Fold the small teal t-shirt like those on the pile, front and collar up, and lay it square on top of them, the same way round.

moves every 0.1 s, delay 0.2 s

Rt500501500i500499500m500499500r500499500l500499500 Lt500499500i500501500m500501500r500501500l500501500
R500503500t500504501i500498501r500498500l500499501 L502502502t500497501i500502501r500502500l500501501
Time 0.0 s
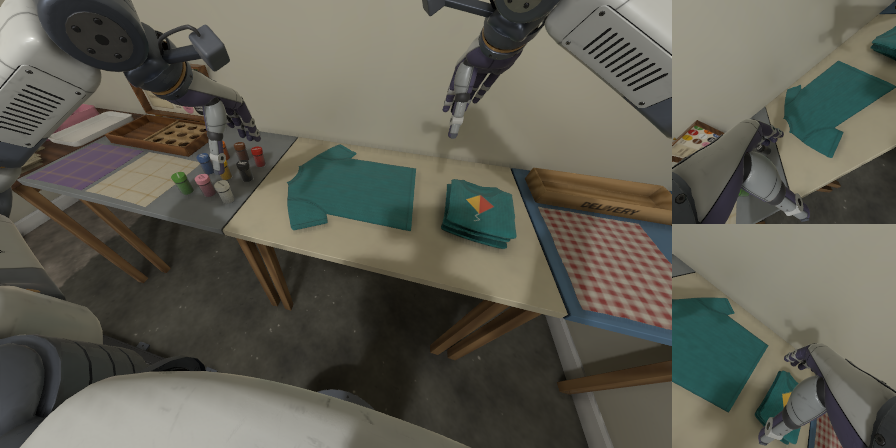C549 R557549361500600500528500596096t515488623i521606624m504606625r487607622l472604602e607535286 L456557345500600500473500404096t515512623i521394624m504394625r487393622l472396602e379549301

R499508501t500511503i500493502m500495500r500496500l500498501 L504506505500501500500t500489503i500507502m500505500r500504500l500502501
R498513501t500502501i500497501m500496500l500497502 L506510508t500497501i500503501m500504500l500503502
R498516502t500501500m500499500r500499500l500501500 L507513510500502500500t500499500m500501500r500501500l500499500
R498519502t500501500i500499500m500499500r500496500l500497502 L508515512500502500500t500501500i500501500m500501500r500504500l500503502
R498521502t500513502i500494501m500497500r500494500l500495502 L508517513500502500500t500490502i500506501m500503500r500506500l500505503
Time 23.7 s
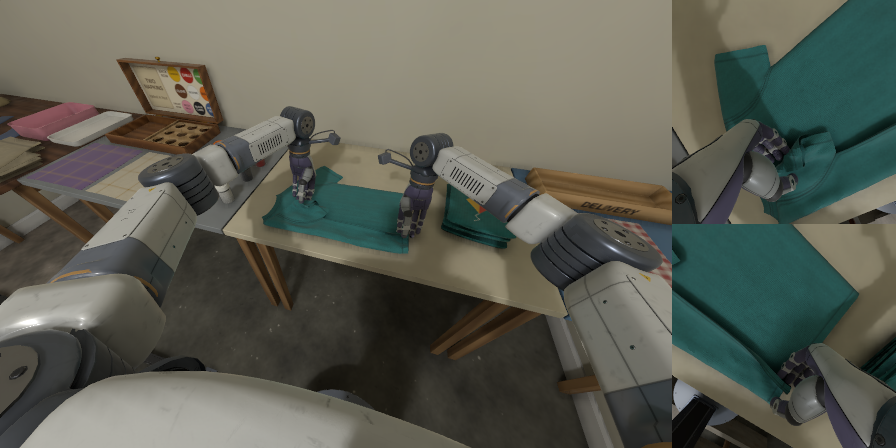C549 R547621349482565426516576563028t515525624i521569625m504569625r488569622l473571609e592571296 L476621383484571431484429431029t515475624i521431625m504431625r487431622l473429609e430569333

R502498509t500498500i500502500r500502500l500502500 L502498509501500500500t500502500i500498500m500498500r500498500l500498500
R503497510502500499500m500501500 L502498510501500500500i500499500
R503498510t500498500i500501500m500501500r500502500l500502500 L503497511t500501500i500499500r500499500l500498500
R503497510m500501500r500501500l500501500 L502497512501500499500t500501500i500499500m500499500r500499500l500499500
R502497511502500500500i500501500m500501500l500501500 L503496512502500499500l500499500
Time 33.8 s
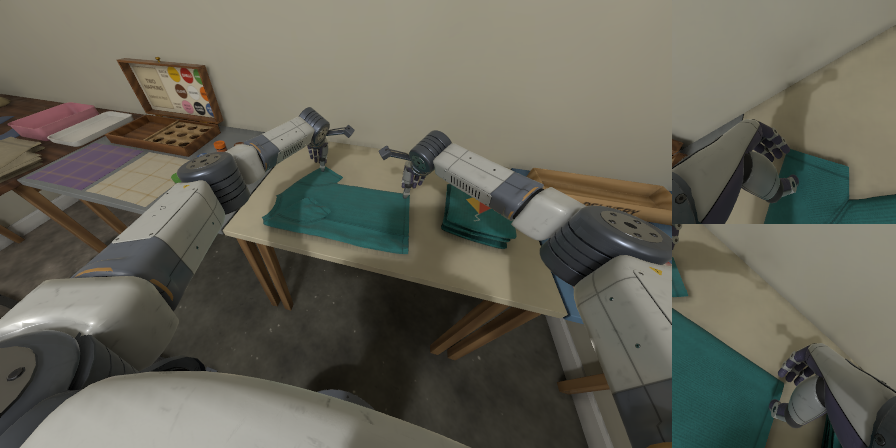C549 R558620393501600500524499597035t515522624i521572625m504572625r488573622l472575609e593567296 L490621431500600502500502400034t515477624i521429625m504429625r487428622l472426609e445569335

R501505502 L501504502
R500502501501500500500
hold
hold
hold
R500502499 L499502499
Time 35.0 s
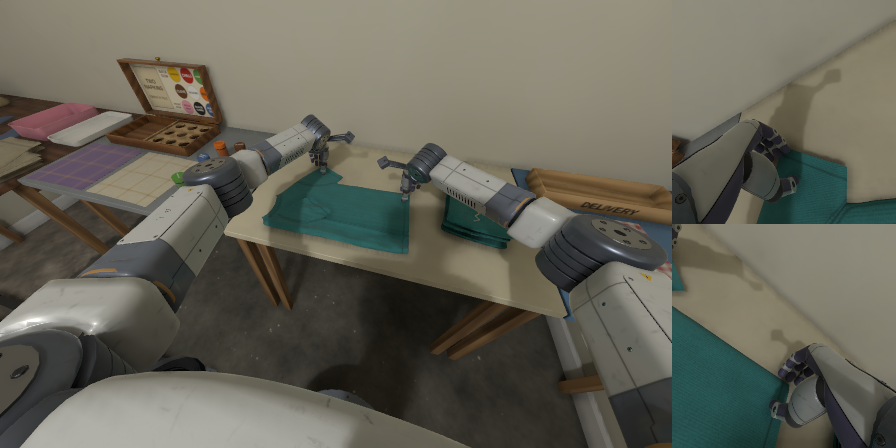C549 R558625395501600505524495597035t515522624i521572625m504572625r488573622l472575609e593571296 L490625432500600503500503400034t515477624i521429625m504429625r487428622l472426609e446571335

L500500500
R500501500 L500501500
R500503500 L501503500
R500504500 L500504500
R500504500 L500504500
R501504500 L500503500
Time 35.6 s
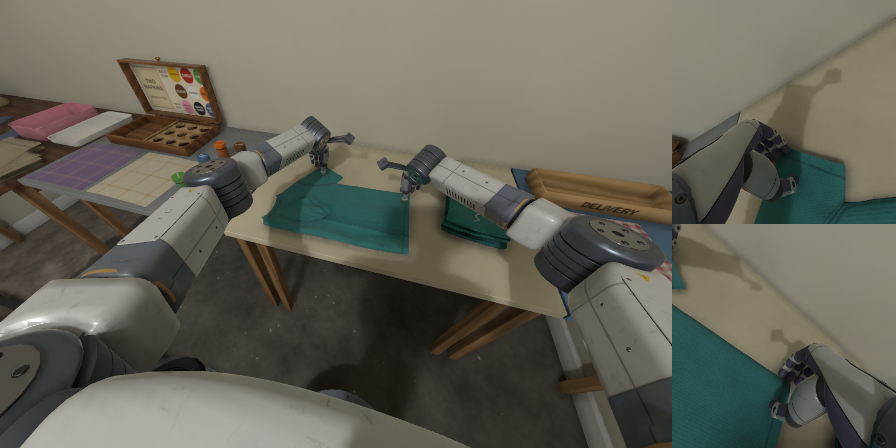C549 R558626395501600505524495597035t515522624i521572625m504572625r488573622l472575609e593572296 L490626431500600503500503400034t515477624i521429625m504429625r487428622l472426609e446571335

R501504500 L500504500
L500504501t500501500
R500505501
Rt500500501 L500505501
Rt500499501r500497500l500497500 Lr500504500l500504500
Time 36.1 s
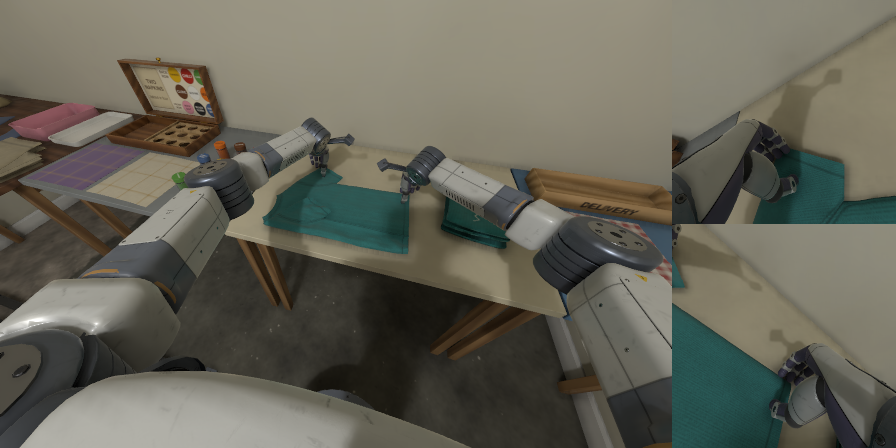C548 R558627395501600505524495597035t515522624i521572625m504572625r488573622l472575609e593572296 L490627432500600503500503400033t515477624i521429625m504429625r487428622l472426609e446572335

Rt501505500i500497500m500499500r500494500l500494500 Lt501494499i500503499m500502499r500506500l500506500
Rt501501500i499500500m500500501r500497500l500497500 Lt501488498i500506499m500503499
Rt501507499i500497500m500498500r500496500l500496500 Lt501485497i500508499m500504499
Rt500502500m500497500r500501500l500501500 Lt501485496i500508499m500504499r500501500l500502500
Rt501506499i500497499m500498499r500497500l500497500 L500504502t501488497i500507499m500505500r500502500l500503500
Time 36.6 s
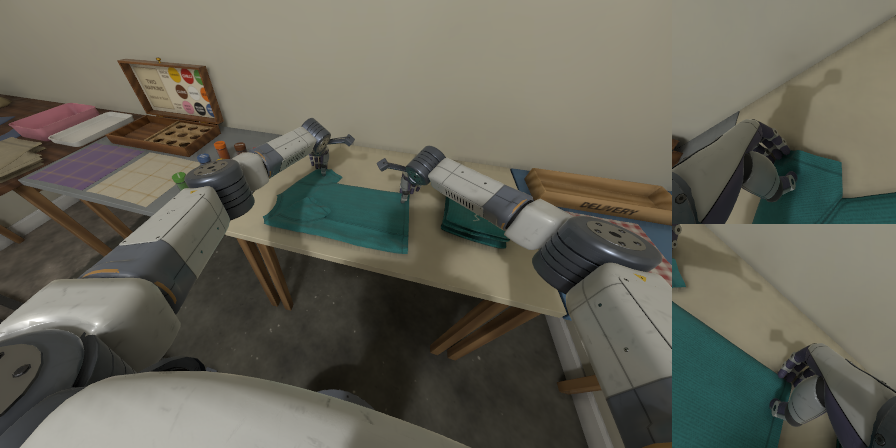C548 R558627395501600505524495597033t515523624i521570625m504572626r488568622l472570609e593572296 L490627432500600503500503400023t515470623i521433624m504431624r487434622l472431609e447572335

Rt501511498i500494499m500497499r500497500l500497500 L500504501t500496499i500503499r500503500l500504500
Rt501514497i500493499m500497499 Lt500503501i500500501r500504500l500504500
Rt501509498i500495499r500498500l500498500 L500505500t499506503r500504500l500503500
R501504501t500502500i500498500m500498500r500497500l500497500 Lt499507503i500498501l500502500
Rt500497501 Lm500500501r500502500l500502500
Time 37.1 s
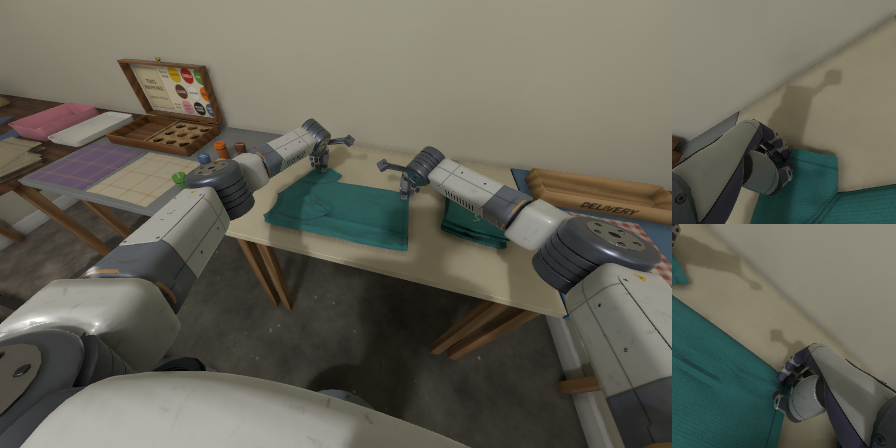C548 R558627395501600505524495597014t516536622i521563624m504567624r488565622l472567609e593572296 L490628432500600504500504400007t516460621i521440624m504436624r487438622l472436609e447572335

R501504501t500495502i500501501r500498500 Lt500505502r500502500l500502500
R501505501r500498500l501498500 Li500498501
Rt499495502 Lt500505501i500498501
Rt499495502l500498500 Lt500505501m500501500r500501500l500501500
R500506500t499494502r500499500 L500505501
Ri500501500
Rt499493502m500500501r500501500l500502500 Lt500505502i500498501m500499501r500498500l500498500
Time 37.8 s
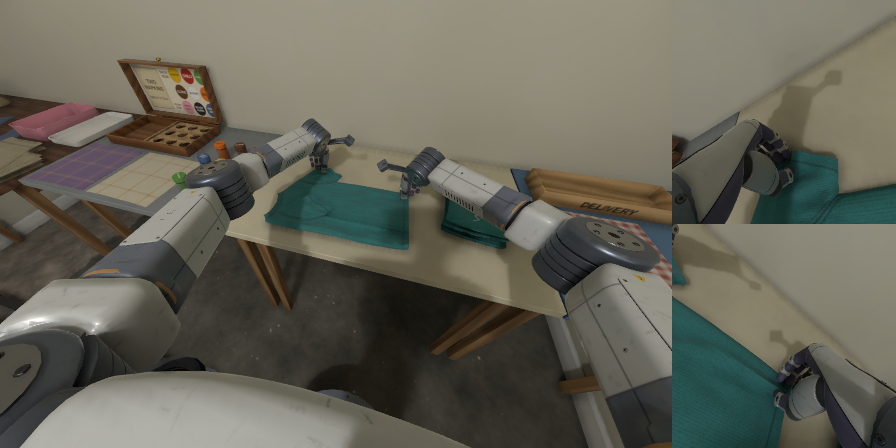C548 R558627395501600506524494597013t516536622i521563625m504566625r488560622l472562609e593572296 L490627432501600504500504400011t515464623i521439624m504437625r487441622l472440609e447572335

Rt499492502i500503501r500505500l500505500 Lt500507502i500496501m500498501r500494500l500494500
Rt499491502r500507500l500507500 Lt500508502i500495501m500497501r500492500l500492500
Rt499490502i500503500m500501500 Lm500497500
R501506500t499489502 Lt500508501i500496500m500497500
Rt499488502 Lt500509501m500497500
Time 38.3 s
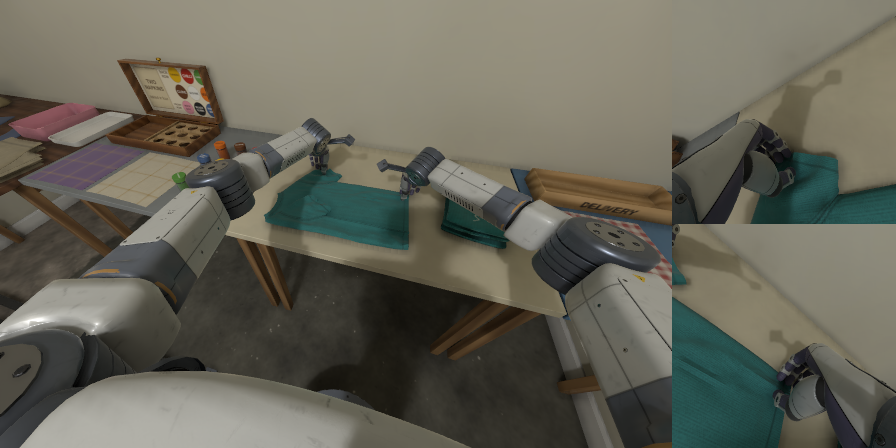C548 R558627395501600506524494597015t516535623i521565626m504566625r488566622l472568609e593572296 L490627432501600504500504400016t515467624i521436625m504436625r487435622l472433609e447572335

Rt499487502 Lt500509501
R500506500t499493502r500496500l500496500 Lt500505501r500503500l501502500
Rt500502500i500498499m500498499r500495500l500495500 Lt500497500i500502500m500501500r500505500l501505500
R500506500t501509498i500494499m500497499 Lt501488498i500506499m500504499
Rt501515496i499492498m500495499 Lt502481494i500510497m500506498
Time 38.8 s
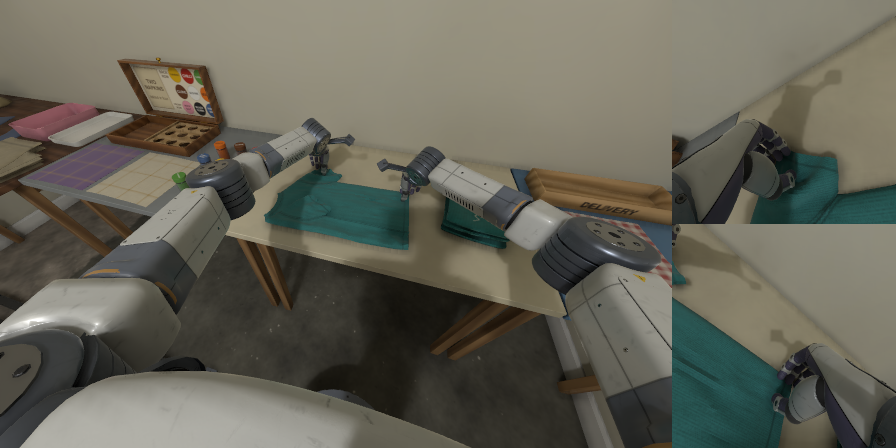C548 R558627395501600506524494597021t515531623i521567625m504567625r488565622l472567609e593572296 L490627432501600503500503400022t515470623i521433625m504433625r487435622l472433609e447572335

R501505501t502516495i499492498m500496499 Lt502480493i500511497m500506498
R501504501t502515495i500492498m500495499r500498500l500498500 Lt501488495m500505499r500502500l500501500
Rt501507498r500497500l500497500 L499504500t500495498i500504499m500502500l500502500
R500504500t500503499i500496499 Lt500497500i500503500r500502500
R500505500t499499501i500497500m500498500r500497500l500497500 Lt500500501i500502500m500500501r500502500l500502500
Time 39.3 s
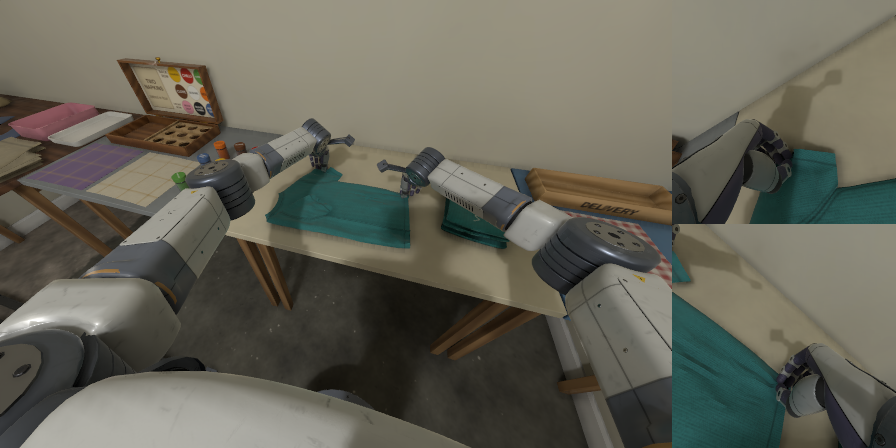C548 R558628395501600506524494597000t517545620i521559624m504561624r488561622l472563609e593573296 L490628432501600504500504400000t516455620i521441623m504440623r487439622l473437609e447572335

Rt499497501i500499500m500499500 Lt500503502i500501501r500502500l500502500
R500506500t499495502i500500501m500500501 Lt500504502i500500501m500499501r500502500l500502500
Rt499494502i500501501r500499500l501499500 L499506500t499505502i500499501r500502500l500502500
Ri500502501 Lm500499501r500502500
Rt499494502r500501500l500501500 L500506500t499505501r500500499l499500500
Rt499493503m500501501l500501500 Lt499506502i500497501m500498501r500498500l500498500
Rt499497501i500500501r500499500l500499500 Lt499508502i500499501m500500501r500497500l500497500
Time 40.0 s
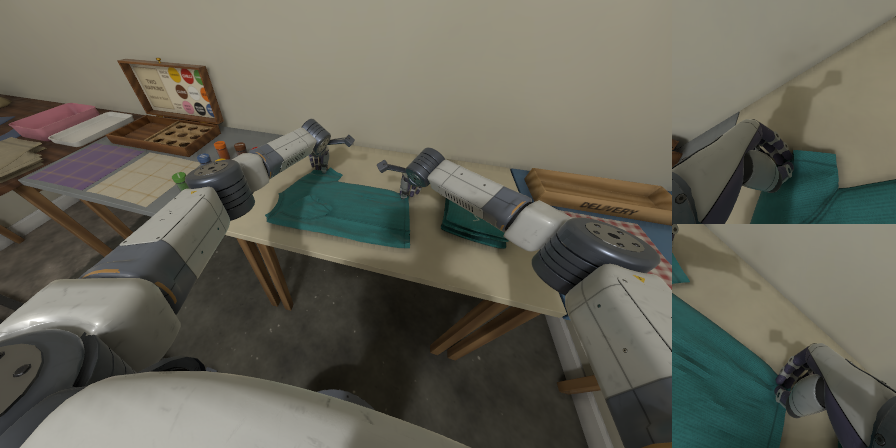C548 R558627395501600506524494597003t516541622i521558624m504560624r488557622l473559609e593573296 L490627432501600504500504400003t516459622i521441624m504440624r487443621l472441609e447572335

Rt500502500i500498500m500499500 Lt500506502i500498501m500499501r500501500l500501500
R500506501t500504499i500496499m500498499r500498500l500498500 L499506501t500499500i500501500m500501500l500503500
Rt500505498i500495498r500498500 Lt501493498i500503499m500502499r500503500
Rt501508497i500494498m500497499l500499500 Lt501488496i500506498m500503499
R500506500t501510496i500493498m500496499 Lt502486494i500507497m500504498
Rt502519491i499488495m500494498 L500505500t502482492i499510496m500505498r500501500l500501500
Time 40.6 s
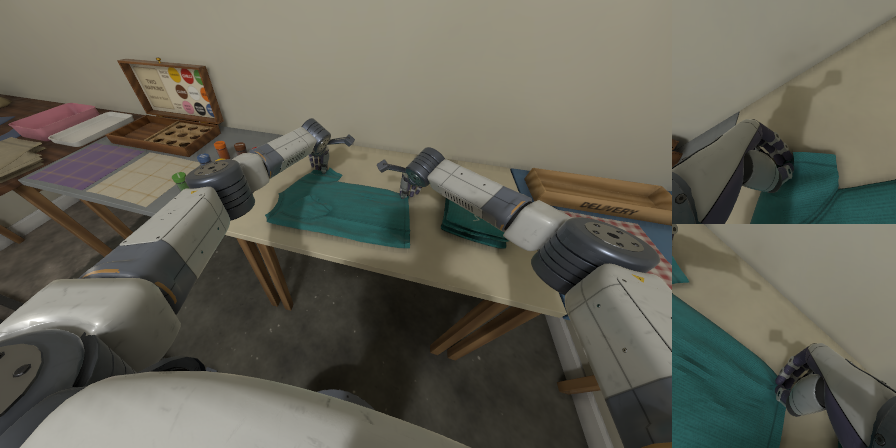C548 R558627395501600506524494597000t516543621i521557624m504559624r488556622l472558609e593573296 L490627432501600504500504400001t516458622i521443624m504441624r487444621l472442609e447572335

Rt503522489i499487494m500493497l500499500 Lt503480490i499512495m501505498
Rt503523488i499486494m501492497r500499500 Lt503478489i499514495
Rt503523488i499485494 Lt503477488i499515494m500503499r500501500l500501500
Rt503524488l500499500 Li499516494
Rr500499500 L499506501m500503500r500501500l500501500
Ri500484494m500491497l500499500 Lt504477488r500501500l500501500
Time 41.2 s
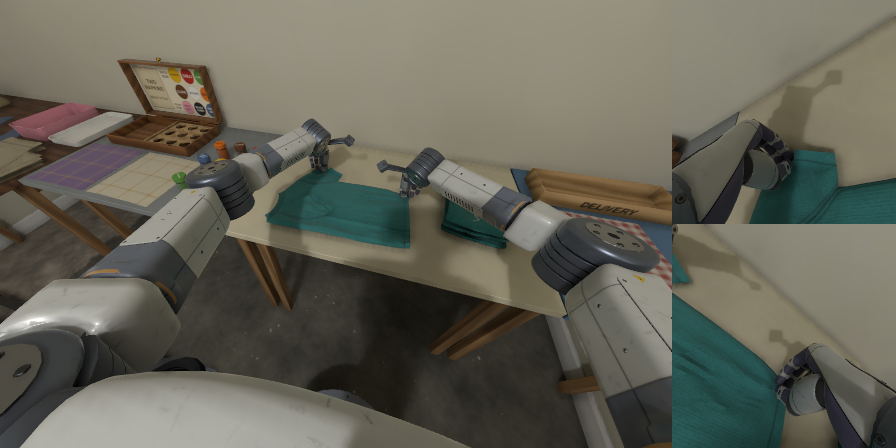C548 R558627395501600506524494597000t516544621i521557624m504559624r488554622l472557609e593573296 L490627432501600504500504400000t515454621i521442624m505447622r487445621l472443609e447572335

Rt503524487i500483493r500499500 Li500516494m500503499r500502500l500501500
Rl500499500 Lm500504498l500501500
Rt502525487m500490496r500499500 Ll500501500
Rl500499500 Lm501505498r500501500l500501500
Ri497484493
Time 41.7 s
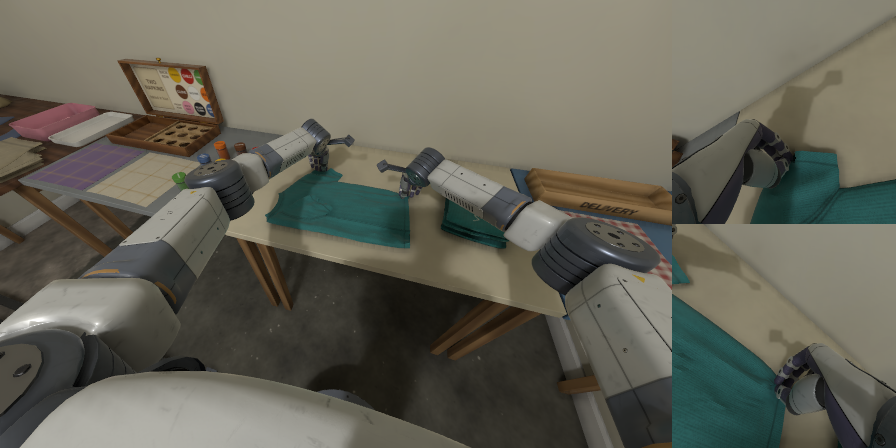C548 R558627395501600506524494597000t517544622i523556625m504559625r488553622l472555609e593573296 L490627432501600504500504400000t515449620i522444625m504447623r487447621l472445609e447572335

hold
Lt504481489i498516493l500501500
R501505500 L501504500
R501503500500500500500 L501501500500501501500
R501501500i498483493r500499500 L501498499
R501499499t503526486 L501493498501501500500
R500496499501501499500 L500489497501501500500
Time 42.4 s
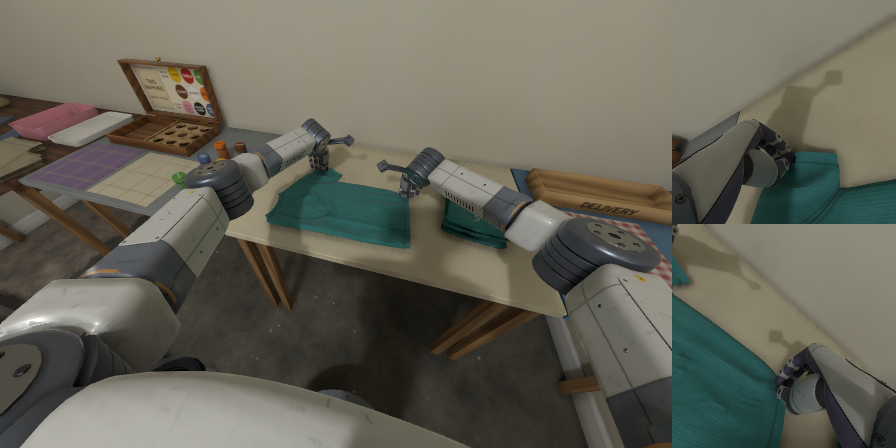C548 R558627395501600506524494597000t516544622i522556625m503559625r488553622l472554609e593573296 L490627432500600504500504400000t516448619i524445624m505448623r487448621l472447609e446572335

R500494498m501490496l500499500 L499486496502501500500
R499493498502500499500 L499486495502501501500t503482490
R499493498503500500500 L498486495503501500500
R499494498503500500500 L499487494503502500500t499509505i497502501m499501502r500505500l500504500
R500496498502500500500 L498492496t499508505
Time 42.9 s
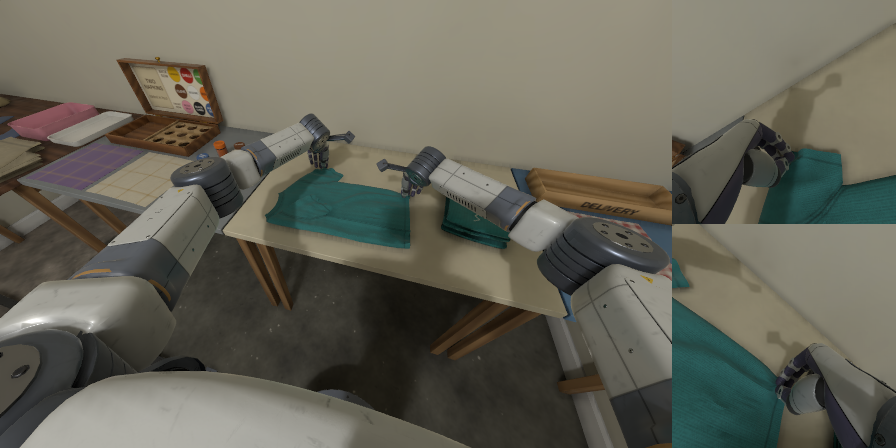C549 R558625394503600508524492597000t515544622i520556625m504558625r488552622l472554609e594572295 L490622430500600507498507400000t516448619i524445624m505448623r487448621l472447609e441571335

Lt499507503i498505500m500502501r501500500l501500500
Lt501496498i499507497m500501499r500497500
Lt502485493i499512495m501504498r500497500
R500500500 Lt502488495i499509496m500502498r500498500l500498500
Lt501498499i499505498m500499500r500497500l500497500
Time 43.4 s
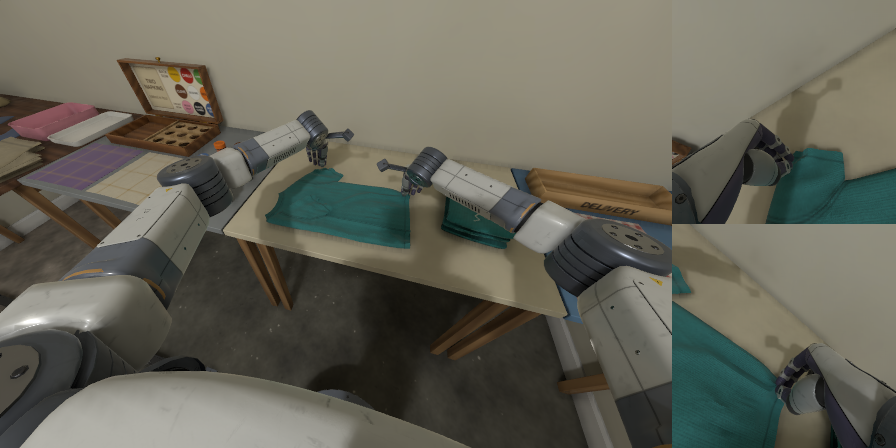C549 R558623394503599511524489596000t515544622i520556625m504558625r488552622l472553609e596572294 L489618428500600509497509401000t515454623i522446626m504449625r488450622l473448609e436570334

L501500499t500512502i500496500m500492501r500492500l501494500
L501500499499501500500t500510502i500498500m500496501r500496500l500496500
L501500499t500515501i500493500m500492500r500492500l499492500
L501500500499501500500t500506500i499497500m500498500r500498500l499497500
L502501500t500509500i499493500m500493500r500493500l500493500
